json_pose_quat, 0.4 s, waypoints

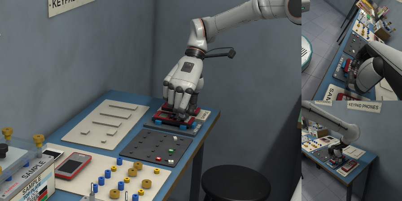R 577 -107 33, 1 0 -100, -1 100 0, 5, tips 25 47 155, 26 86 156, 9 61 105, -14 57 94, -30 56 84. Base. Camera 42 1292 705, 40 -83 -38, -89 -45 5
{"arm": {"position": [0.577, -0.107, 0.033], "rotation": [0.004, -0.004, 1.000, 0.002], "gripper": 0.005, "thumb": [0.025, 0.047, 0.155], "index": [0.026, 0.086, 0.156], "middle": [0.009, 0.061, 0.105], "ring": [-0.014, 0.057, 0.094], "little": [-0.030, 0.056, 0.084]}, "base": [0.000, 0.000, 0.000]}

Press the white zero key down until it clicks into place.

{"arm": {"position": [0.577, -0.108, 0.033], "rotation": [0.003, -0.004, 1.000, 0.001], "index": [0.025, 0.086, 0.157]}}
